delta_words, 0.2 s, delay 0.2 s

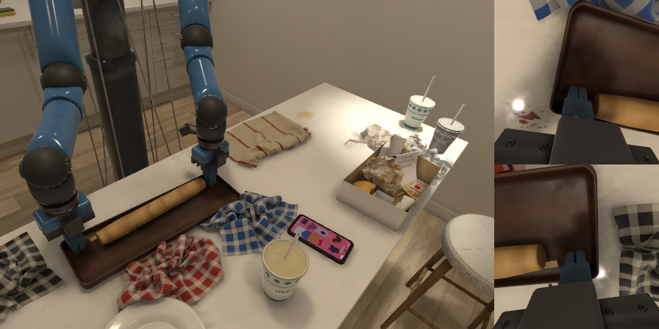R -325 617 442, 0 100 0, -69 0 -73, 2. L -51 617 686, 0 100 0, -68 0 -73, 1. Base. Camera 1560, 6 63 78, 100 -9 0

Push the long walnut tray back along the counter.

R left 10 away 9 open 4 L left 16 away 13 tipaway 0 open 5 B500500500
